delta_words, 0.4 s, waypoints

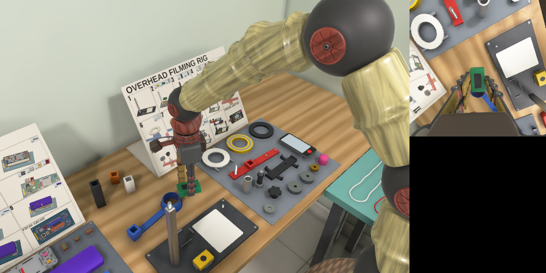R -45 724 659, 0 100 1, 30 1 -95, 35. Base. Camera 795, 0 64 77, 100 0 0

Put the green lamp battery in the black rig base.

R left 12 up 7 near 104 tipnear 1 ccw 21 close 9 B500500500
